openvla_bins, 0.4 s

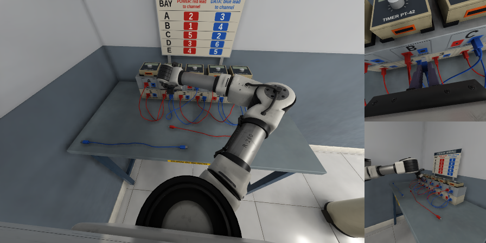R -50 -185 704, 6 0 100, 100 6 -6, 14. Base. Head 5 50. Camera 544, 0 -64 -77

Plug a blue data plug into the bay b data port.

128 125 131 128 128 128 0 128 128 128 128 128
